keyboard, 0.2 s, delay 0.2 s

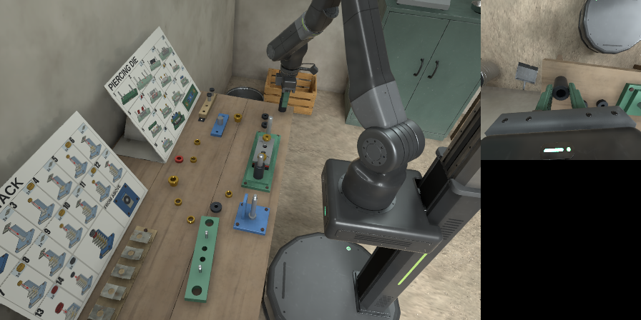R 214 725 1074, 0 100 0, 0 0 -100, 31. Base. Camera 775, 4 70 71, 100 -6 0

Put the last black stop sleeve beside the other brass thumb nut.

> a13 r31 s34 q6 x10
